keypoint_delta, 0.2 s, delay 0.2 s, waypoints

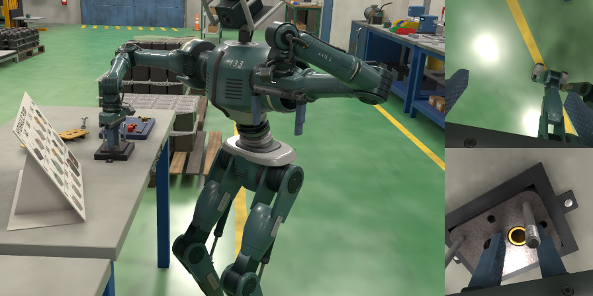R -374 578 1673, 1 100 0, -28 0 -96, 33. L 139 329 1121, 1 100 -1, -76 1 65, 110. Base. Camera 623, 1 33 94, 100 -3 0

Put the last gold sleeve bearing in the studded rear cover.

R500487501 L500500500 B500500500
